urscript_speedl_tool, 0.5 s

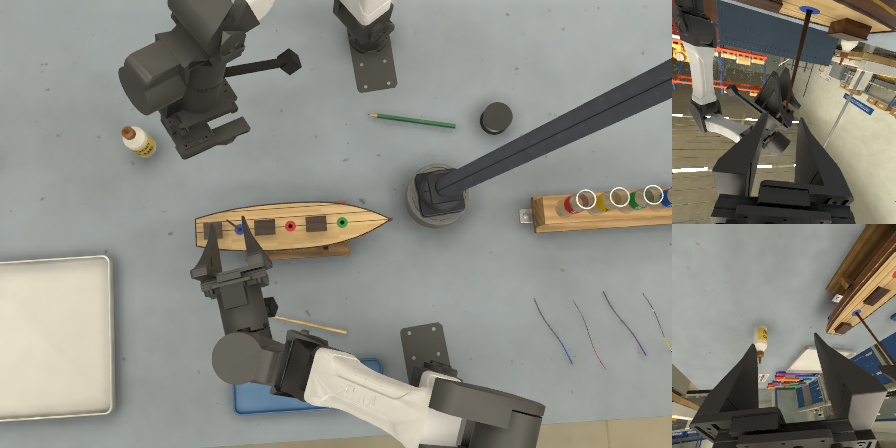R -178 848 269, -31 92 -23, 54 -2 -84, 75. L -151 827 106, -24 2 97, -97 -1 -24, 40. Camera 1002, -1 99 13, 100 1 0

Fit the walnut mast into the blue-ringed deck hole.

speedl(in_tool([0.001, 0.000, 0.000, 0.00, 0.00, 0.00]), a=5) # right
rq_move(0) # right
speedl(in_tool([-0.055, 0.011, -0.098, -0.07, -0.01, 0.04]), a=5) # left
rq_move(0) # left
